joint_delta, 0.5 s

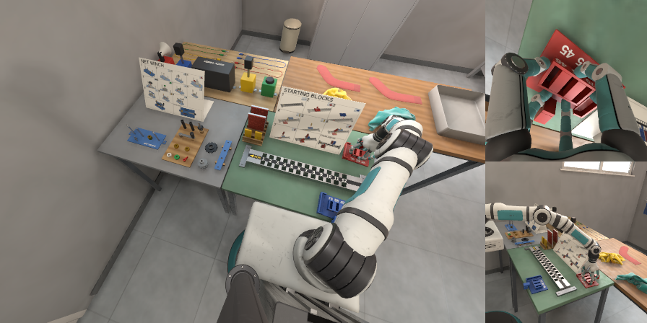R joints 25 80 46 0 54 -91, 702 -296 31, 0 0 -100, 41 91 0, 76, tips 0 -51 147, 33 -10 148, 30 42 147, -21 28 148, -32 -9 148. Torso joints 799. Base. Camera 5 203 926, 44 13 -89, 29 -96 0

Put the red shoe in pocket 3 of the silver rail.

R500500501500499500479t500520495i475508486m484476492r517481489l523504488
